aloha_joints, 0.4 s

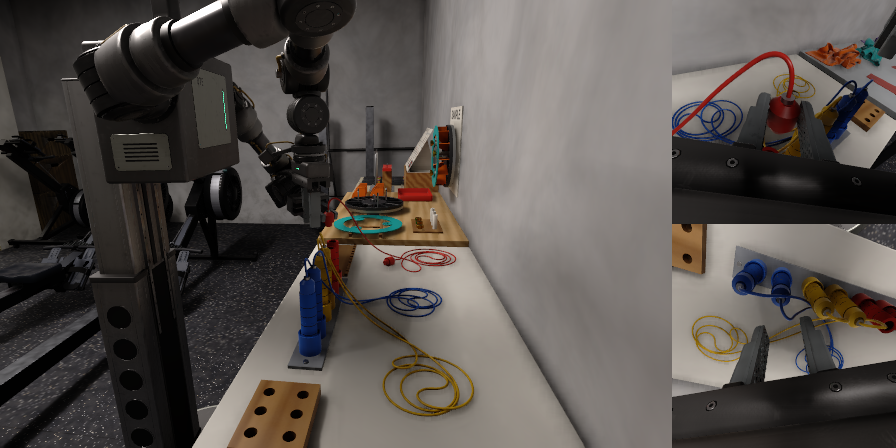R joints 108 22 -110 135 -69 3 -4, 376 -157 277, 0 0 -100, -42 91 0, 33. L joints 26 45 -86 134 28 -28 -154, 393 49 232, 63 -75 -21, -77 -64 0, 29. Torso joints 836. Base. Camera 473 -924 474, -6 96 -26, 100 5 -2
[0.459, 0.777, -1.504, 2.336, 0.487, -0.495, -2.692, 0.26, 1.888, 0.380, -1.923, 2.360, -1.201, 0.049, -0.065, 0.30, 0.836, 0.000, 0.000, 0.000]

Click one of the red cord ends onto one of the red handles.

[0.407, 0.759, -1.513, 2.204, 0.495, -0.365, -2.690, 0.00, 1.888, 0.380, -1.923, 2.360, -1.201, 0.049, -0.065, 0.30, 0.836, 0.000, 0.000, 0.000]
